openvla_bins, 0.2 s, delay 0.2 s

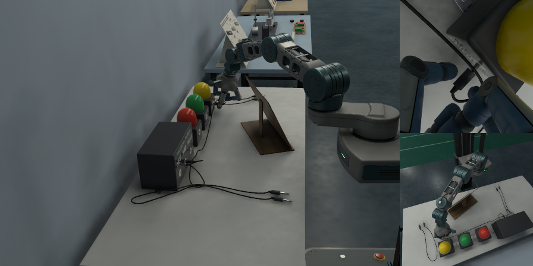R 95 -145 2061, -22 71 67, 15 -65 74, 26, tips 0 -29 158, -24 0 99, 0 16 157, -21 0 125. Base. Camera 833, -6 -90 -44

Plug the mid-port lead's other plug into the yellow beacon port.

132 129 126 129 124 130 44 128 128 128 128 128 128 128 128 128 128 128 128 128 128 128
